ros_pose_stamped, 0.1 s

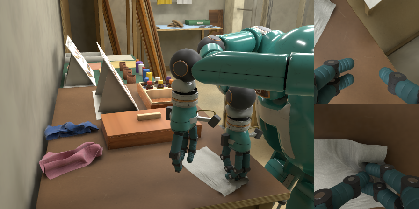R 385 206 24, 1 0 -100, -17 99 -1, 0, tips 0 -5 145, 12 7 147, -12 -4 143. L 554 252 122, 1 0 -100, 65 76 1, 32, tips 0 25 146, 12 -24 146, -12 -24 146. Base. Camera 784 855 502, -25 -91 -34, -96 27 0
right_pose: {position: {x: 0.3847, y: 0.2056, z: 0.0235}, orientation: {x: -0.084, y: 0.996, z: -0.002, w: 0.004}}
right_gripper: {position: 0.0000}
right_thumb: {thumb_x: 0.0000, thumb_y: -0.0048, thumb_z: 0.1447}
right_index: {index_x: 0.0115, index_y: 0.0067, index_z: 0.1468}
right_middle: {middle_x: -0.0115, middle_y: -0.0036, middle_z: 0.1428}
left_pose: {position: {x: 0.5539, y: 0.2524, z: 0.1223}, orientation: {x: 0.345, y: 0.939, z: 0.003, w: 0.003}}
left_gripper: {position: 0.0320}
left_thumb: {thumb_x: 0.0000, thumb_y: 0.0251, thumb_z: 0.1456}
left_index: {index_x: 0.0115, index_y: -0.0240, index_z: 0.1465}
left_middle: {middle_x: -0.0115, middle_y: -0.0240, middle_z: 0.1463}
base: {forward: 0.0000, left: 0.0000, turn_left: 0.000}

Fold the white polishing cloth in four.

right_pose: {position: {x: 0.3856, y: 0.2002, z: 0.0365}, orientation: {x: -0.084, y: 0.996, z: -0.008, w: 0.006}}
right_gripper: {position: 0.0005}
right_thumb: {thumb_x: 0.0000, thumb_y: 0.0192, thumb_z: 0.1297}
right_index: {index_x: 0.0115, index_y: -0.0163, index_z: 0.1351}
right_middle: {middle_x: -0.0115, middle_y: -0.0143, middle_z: 0.1359}
left_pose: {position: {x: 0.5535, y: 0.2525, z: 0.1223}, orientation: {x: 0.345, y: 0.939, z: 0.003, w: 0.003}}
left_gripper: {position: 0.0319}
left_thumb: {thumb_x: 0.0000, thumb_y: 0.0242, thumb_z: 0.1455}
left_index: {index_x: 0.0115, index_y: -0.0246, index_z: 0.1471}
left_middle: {middle_x: -0.0115, middle_y: -0.0250, middle_z: 0.1467}
base: {forward: 0.0002, left: -0.0001, turn_left: 0.000}
